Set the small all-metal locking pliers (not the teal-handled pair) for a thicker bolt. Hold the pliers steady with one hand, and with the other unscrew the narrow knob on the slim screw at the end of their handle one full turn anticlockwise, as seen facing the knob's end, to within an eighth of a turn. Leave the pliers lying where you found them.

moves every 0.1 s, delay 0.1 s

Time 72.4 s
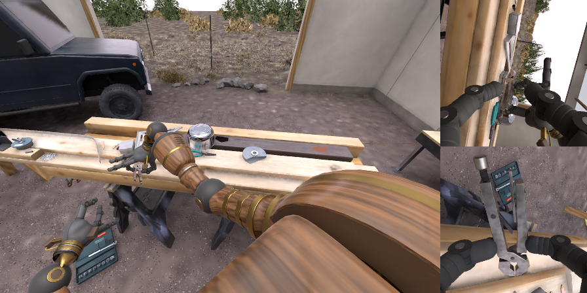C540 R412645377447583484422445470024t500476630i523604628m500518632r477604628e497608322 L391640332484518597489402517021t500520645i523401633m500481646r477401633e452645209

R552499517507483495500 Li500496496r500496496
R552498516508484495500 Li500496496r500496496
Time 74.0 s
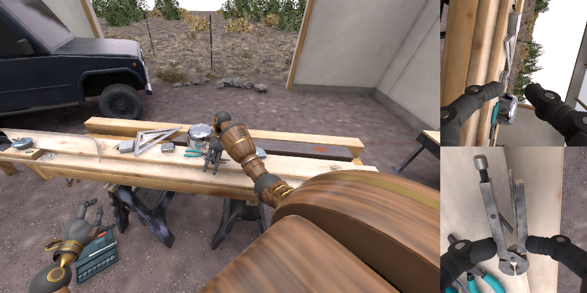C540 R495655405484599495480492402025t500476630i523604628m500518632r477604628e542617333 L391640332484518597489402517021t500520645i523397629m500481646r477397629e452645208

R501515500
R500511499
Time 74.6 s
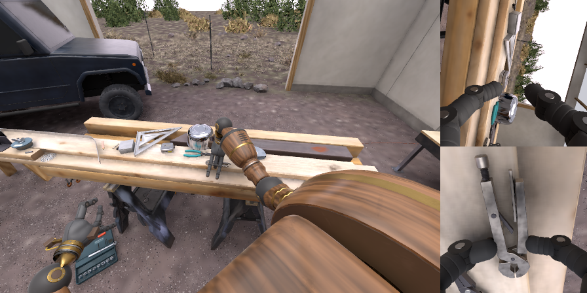C540 R496662406485599497482494402025t500476630i523604628m500518632r477604628e542619332 L391640332484518597489402517021t500520645i523397629m500481646r477397629e452645209

hold
R499502499t500510495i500501499m500483490r500501499
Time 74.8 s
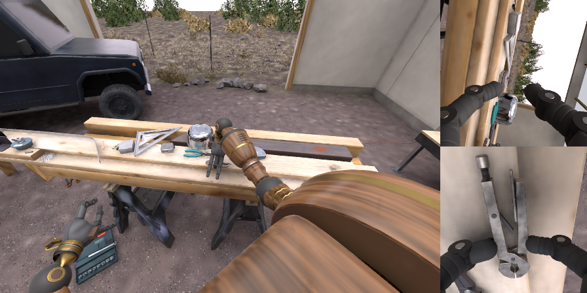C540 R496662406485599496482494402025t500476629i523604628m500519632r477604628e543619332 L391640332484518597489402517021t500520645i523397629m500481646r477397629e452645209

R499502499499501500500t500503498m500494497
R499502499499503500500t500499500i500499500m500501500r500499500
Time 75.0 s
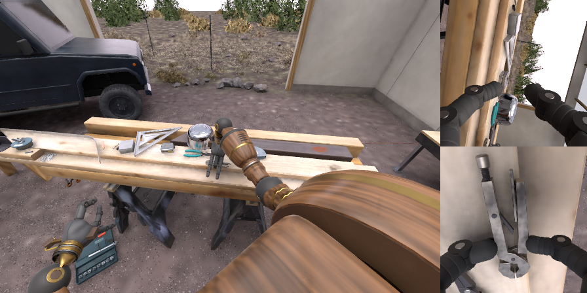C540 R496662406485599496482494402025t500476629i523604628m500519632r477604628e543619332 L391640331484518597489402517021t500520645i523397629m500481646r477397629e452645208

R499501499t500498500m500502500
R501499499t500496500m500503500 L501500501
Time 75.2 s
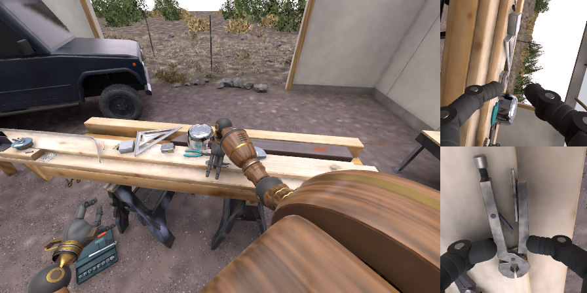C540 R496662406485599496480494402026t500476629i523604628m500519632r477604628e542619332 L391640332484518597489402517021t500520645i523397629m500481646r477397629e452645208

R501494499t500495500i500502498m500505500r500502498
R502488499t500491500m500511499
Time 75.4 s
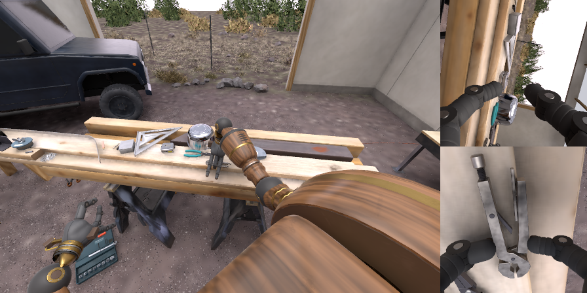C540 R496662405485599496480493402028t500474629i523600632m500520632r477600632e543619332 L391640332484518597489402517021t500520645i523397629m500481646r477397629e452645208

R503482499502500499500t500495500m500509499
R506479497505500499500
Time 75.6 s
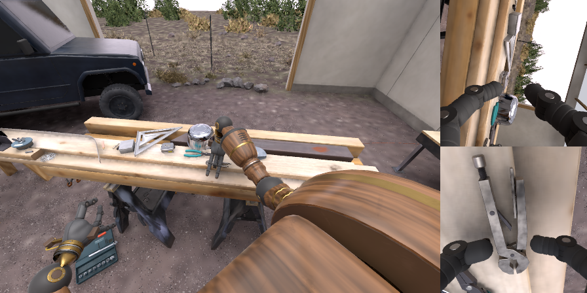C540 R496661405485599496480493402033t500472629i523600632m500523632r477600632e543618332 L391640332484518597489402517021t500520645i523397629m500481646r477397629e453645208

R510476494507499499500m500502500
R514475492509498498500
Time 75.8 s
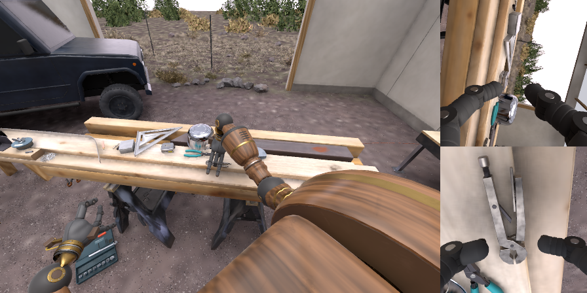C540 R497656405486599498480496402043t500468629i523600631m500529631r477600631e545619332 L391640332484518597489402517021t500520645i523397629m500481646r477397629e453645208

R515475489510498498500
R513479487509499499500
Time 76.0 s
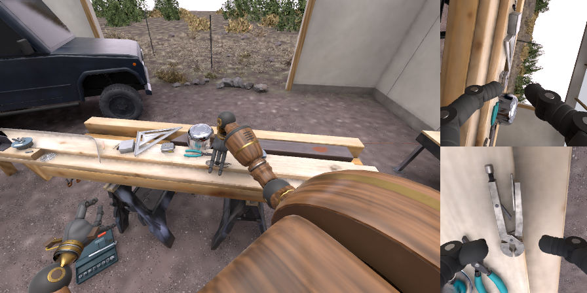C540 R501650403487599507481504402045t500468629i523600631m500530631r477600631e550620330 L391640332484518597489402517021t500520645i523397629m500481646r477397629e453645208

R508488491505500499500i500502498
hold
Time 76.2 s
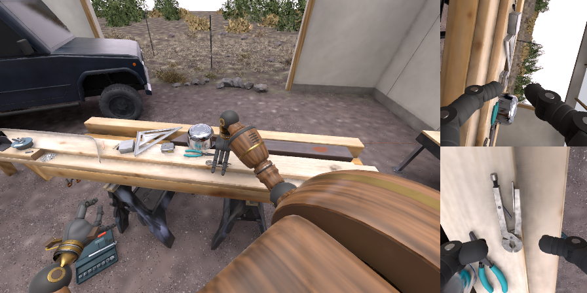C540 R504645401488598514482512402045t500468629i523600631m500530631r477600631e556622328 L391640332484518597489402517021t500520645i523397629m500481646r477397629e452645209

R500499500 L499500500
R500499500
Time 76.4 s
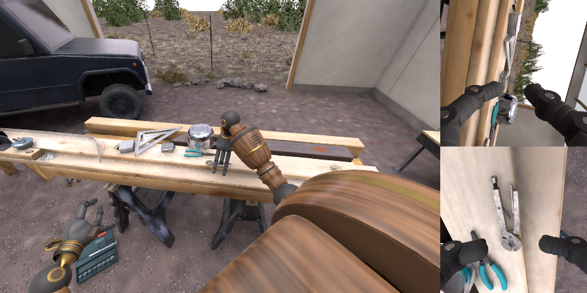C540 R504644400489598515482513403045t500468629i523600631m500530631r477600631e557622328 L391640332484518597489402517021t500520645i523397629m500481646r477397629e452645208

R501499500 L501499500
L501499500
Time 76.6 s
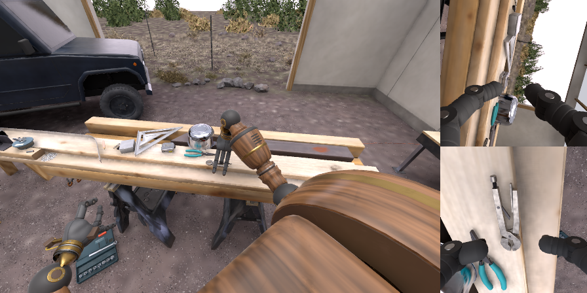C540 R504644400489598515482513402045t500468629i523600632m500530631r477600631e557622328 L391640332484518597489402517021t500520645i523397629m500481646r477397629e452645209

R501500500 L500500500
hold
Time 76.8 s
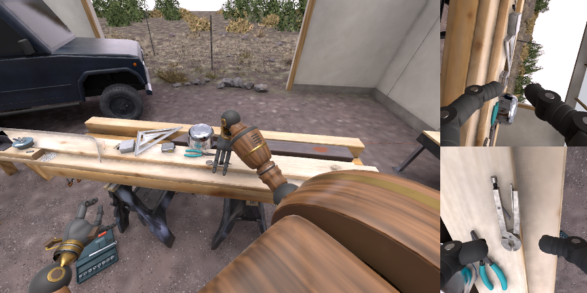C540 R504644400489598515482513403045t500468629i523600632m500530631r477600631e557622328 L391640332484518597489402517021t500520645i523397629m500481646r477397629e452645209

hold
hold
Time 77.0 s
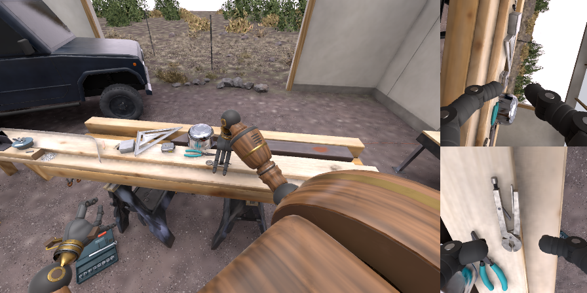C540 R505644400489598515482513403045t500468629i523600632m500530631r477600631e557622328 L391640332484518597489402517021t500520645i523397629m500481646r477397629e452645209

hold
hold
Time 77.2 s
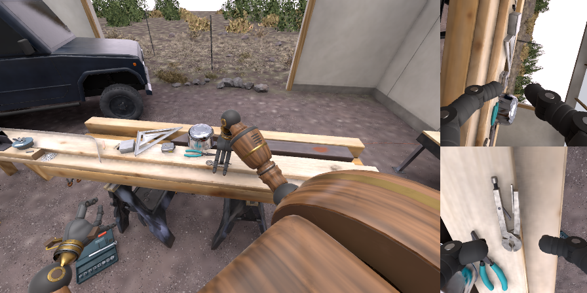C540 R505644400489598515482513403045t500468629i523600632m500530631r477600631e557622328 L391640332484518597489402517021t500520645i523397629m500481646r477397629e452645209

R499499499500499500500 L500499498
R499499499 L500499498
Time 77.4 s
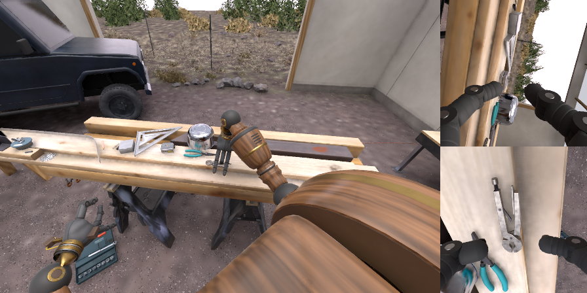C540 R505644400489598515482513402045t500468629i523600632m500530631r477600631e557622328 L391640332484518597489402517021t500520645i523397629m500481646r477397629e453645209

R499500500 L499500499
R499500501
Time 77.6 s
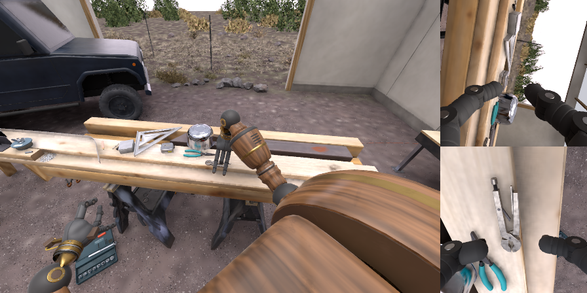C540 R504644400489598515483513402045t500468629i523600632m500530631r477600631e556622328 L391640332484518597489402517021t500520645i523397629m500481646r477397629e452645209

hold
hold
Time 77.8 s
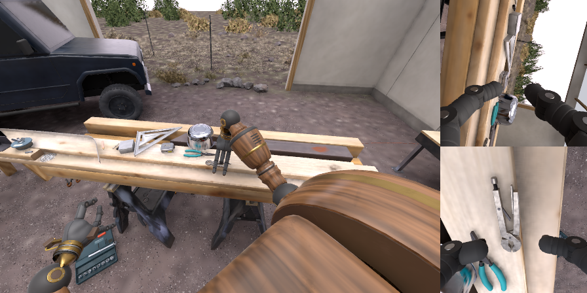C540 R504644400489598515483513402045t500468629i523600632m500530631r477600631e556622328 L391640331484518597489402517021t500520645i523397629m500481646r477397629e452645208

done
